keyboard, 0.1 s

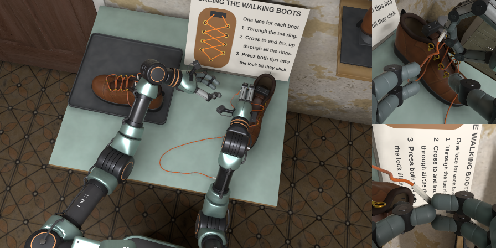R 223 1182 591, 27 25 93, -2 -96 27, 0, tips 0 -7 129, 12 6 130, -12 4 130. L 111 1183 587, 86 52 0, 19 -32 -93, 30, tips 0 24 146, 12 -23 146, -12 -23 146. Base. Camera 2144, 1 93 36, 100 -1 0

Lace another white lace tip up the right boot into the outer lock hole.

R> r1 s2 i3 j2
